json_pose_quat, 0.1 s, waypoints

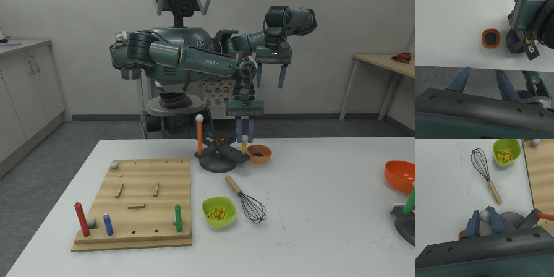R 501 83 891, 39 -10 -92, -24 -97 0, 23. L 379 228 1021, 0 0 -100, -46 -89 0, 64. Base. Camera 1106 -262 1265, -83 30 -48, 34 94 1
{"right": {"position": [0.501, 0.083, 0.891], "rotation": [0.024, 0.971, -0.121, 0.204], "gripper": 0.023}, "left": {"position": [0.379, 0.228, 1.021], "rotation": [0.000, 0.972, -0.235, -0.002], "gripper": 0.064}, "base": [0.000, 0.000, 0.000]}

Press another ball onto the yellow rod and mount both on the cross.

{"right": {"position": [0.497, 0.083, 0.888], "gripper": 0.011}, "left": {"position": [0.379, 0.228, 1.020]}}
